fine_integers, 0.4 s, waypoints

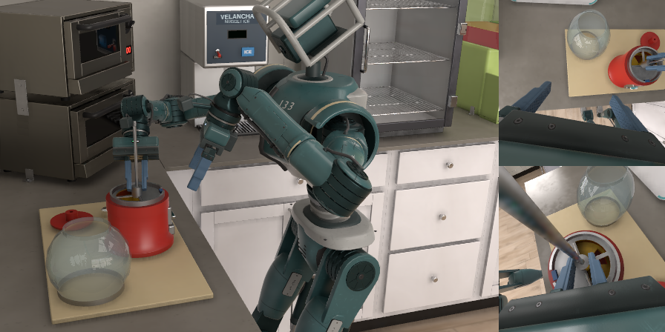R 481 2 1077, 11 63 -77, 98 -18 0, 25. L 397 253 1192, 41 -11 -90, -25 -97 0, 110. Base. Camera 692 1490 1672, -30 -89 -34, -95 31 2
48148,233,107670,-19939,-16651,-7243,2492,39670,25292,119169,29882,-3861,6697,11000,0,0,0

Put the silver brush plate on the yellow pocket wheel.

48147,235,107671,-19953,-16654,-7235,4389,40368,25111,118958,29848,-3986,6686,11000,-1,0,0
